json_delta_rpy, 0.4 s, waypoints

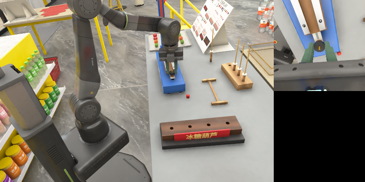R 478 -173 98, 0 0 -100, 58 -82 0, 26. Base. Camera -206 -726 664, 50 63 -60, 70 -70 -15

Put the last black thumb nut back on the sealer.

{"arm": {"position": {"x": -0.2, "y": -0.7, "z": -1.6}, "rotation": {"roll": 0.0, "pitch": 0.0, "yaw": -51.4}, "grip": 0.00}}
